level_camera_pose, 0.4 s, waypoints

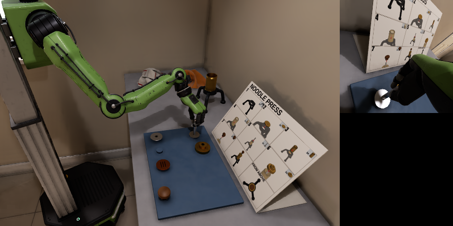R 119 608 784, -1 100 0, 77 0 -64, 4, tips 15 34 124, 21 54 125, 4 52 126, -12 48 122. Base. Camera 701, 0 58 81, 100 0 0
R530652446499600500577500436004t500500500i500500500m500500500r500500500 B500500500

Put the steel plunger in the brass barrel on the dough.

R530648446499600500576500435000t500510497i499494498m501496498
